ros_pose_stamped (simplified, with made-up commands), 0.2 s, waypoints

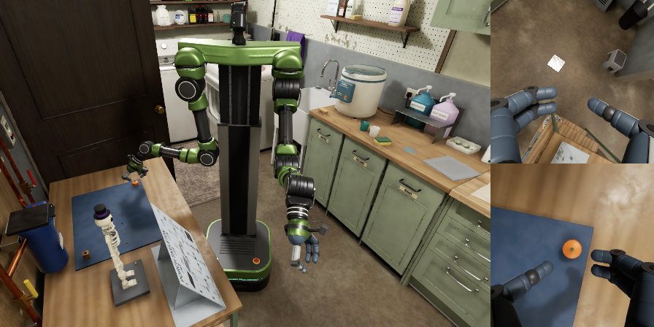R 62 -602 67, -23 -25 -94, -74 67 0, 50, tips 0 -34 130, 12 33 131, -12 33 132. L 843 251 367, 44 29 -85, 82 -52 24, 40, tips 0 29 129, 12 -28 131, -12 -28 130. Base. Camera 1363 72 1069, -83 -2 -55, -4 100 2
right_pose: {position: {x: 0.0617, y: -0.6024, z: 0.0670}, orientation: {x: 0.400, y: -0.900, z: 0.071, w: 0.158}}
right_gripper: {position: 0.0496}
right_thumb: {thumb_x: 0.0000, thumb_y: -0.0340, thumb_z: 0.1304}
right_index: {index_x: 0.0115, index_y: 0.0328, index_z: 0.1315}
right_middle: {middle_x: -0.0115, middle_y: 0.0327, middle_z: 0.1317}
left_pose: {position: {x: 0.8430, y: 0.2511, z: 0.3669}, orientation: {x: -0.827, y: -0.491, z: -0.274, w: 0.016}}
left_gripper: {position: 0.0400}
left_thumb: {thumb_x: 0.0000, thumb_y: 0.0292, thumb_z: 0.1293}
left_index: {index_x: 0.0115, index_y: -0.0280, index_z: 0.1309}
left_middle: {middle_x: -0.0115, middle_y: -0.0279, middle_z: 0.1305}
base: {forward: 0.0000, left: 0.0000, turn_left: 0.000}

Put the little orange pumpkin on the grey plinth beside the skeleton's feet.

right_pose: {position: {x: 0.0579, y: -0.6082, z: 0.0483}, orientation: {x: 0.401, y: -0.899, z: 0.071, w: 0.160}}
right_gripper: {position: 0.0497}
right_thumb: {thumb_x: 0.0000, thumb_y: -0.0342, thumb_z: 0.1305}
right_index: {index_x: 0.0115, index_y: 0.0330, index_z: 0.1315}
right_middle: {middle_x: -0.0115, middle_y: 0.0329, middle_z: 0.1317}
left_pose: {position: {x: 0.8433, y: 0.2507, z: 0.3668}, orientation: {x: -0.827, y: -0.492, z: -0.271, w: 0.015}}
left_gripper: {position: 0.0392}
left_thumb: {thumb_x: 0.0000, thumb_y: 0.0292, thumb_z: 0.1295}
left_index: {index_x: 0.0115, index_y: -0.0280, index_z: 0.1308}
left_middle: {middle_x: -0.0115, middle_y: -0.0280, middle_z: 0.1307}
base: {forward: 0.0000, left: 0.0000, turn_left: 0.001}
